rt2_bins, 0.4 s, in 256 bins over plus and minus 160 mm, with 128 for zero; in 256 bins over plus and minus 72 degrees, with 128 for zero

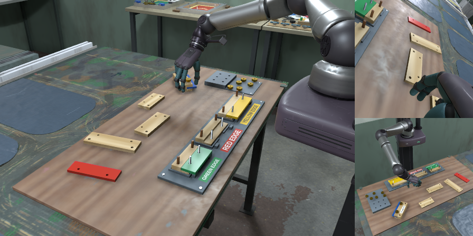R 592 -102 96, -1 0 -100, 7 100 0, 67, tips 15 5 124, 24 88 126, 6 87 125, -10 40 66, -21 39 59. Base. Camera -96 808 602, 55 -67 -50, -77 -64 1

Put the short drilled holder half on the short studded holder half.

0 172 149 127 127 128 62 75 128 128 128 128 128 128 128 128 128 128 128 128 128 128 128 128 128 128
